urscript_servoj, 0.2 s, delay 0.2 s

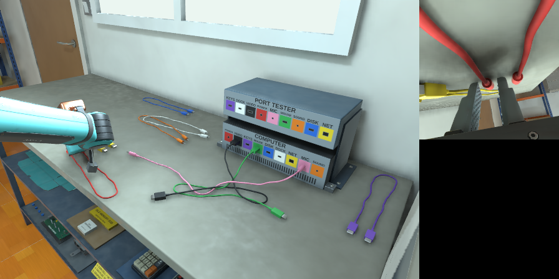R joints -24 -17 135 66 48 -99, 433 334 16, 13 80 -59, -99 16 0, 22. Base. Camera 99 -491 465, 68 57 -46, 65 -76 1
servoj([-0.4238, -0.2895, 2.3636, 1.1578, 0.8331, -1.7196])
rq_move(203)
set_base([0.000, 0.000, 0.0000])

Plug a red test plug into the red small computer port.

servoj([-0.4232, -0.2873, 2.3628, 1.1581, 0.8332, -1.7201])
rq_move(254)
set_base([0.000, 0.000, -0.0002])
